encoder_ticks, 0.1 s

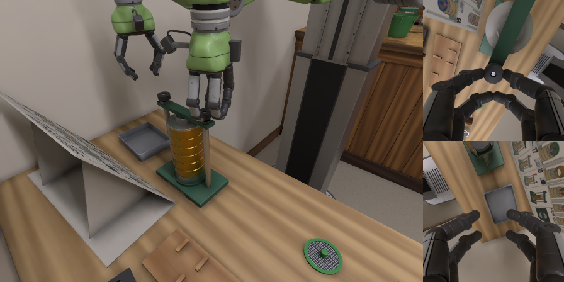R joints 1 16 49 54 105 164 120, 582 -203 259, 0 0 -100, 97 -26 0, 38, tips 18 -27 147, 18 27 147, -18 27 147, -18 -27 147. L joints -15 12 74 16 46 -129 89, 576 63 241, 0 0 -100, -89 -46 0, 23, tips 18 19 146, 18 -20 146, -18 -6 142, -18 6 142. Torso joints 835. Camera 830 355 464, -51 -61 -60, -75 66 -3
2054,2226,2606,2658,3246,3918,3413,38,18,-27,147,18,27,147,-18,27,147,-18,-27,147,1873,2184,2894,2236,2570,584,3060,23,18,19,146,18,-20,146,-18,-6,142,-18,6,142,835

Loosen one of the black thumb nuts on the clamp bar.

2054,2226,2612,2653,3243,3920,3410,38,18,-27,147,18,27,146,-18,27,146,-18,-27,146,1863,2165,2918,2233,2576,576,3428,8,18,7,142,18,0,139,-18,-2,139,-18,1,139,834
